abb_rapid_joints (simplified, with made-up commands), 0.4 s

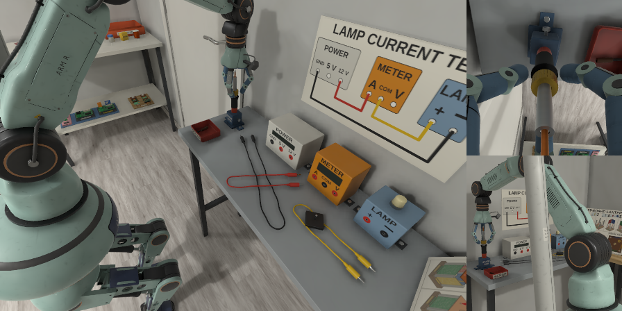R joints -17 25 76 -3 68 -146, 524 158 941, 0 0 -100, -96 28 0, 37, tips 0 -26 146, 23 13 146, -23 13 146. Torso joints 162. Base. Camera 189 -511 1317, 33 66 -68, 90 -44 1
MoveAbsJ [-16.9,25.3,76.4,-3.4,67.9,-145.5], v10, fine, tool0;
g_MoveTo 36.6;
Set_thumb [0.0,-26.3,146.1];
Set_index [22.9,13.1,146.3];
Set_middle [-22.7,13.1,146.4];
Set_torso [162.4];
Set_base [0.0,0.0,0.0];

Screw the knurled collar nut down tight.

g_MoveTo 28.3;
Set_thumb [0.0,-22.4,146.1];
Set_index [18.9,11.1,146.3];
Set_middle [-18.7,11.1,146.4];
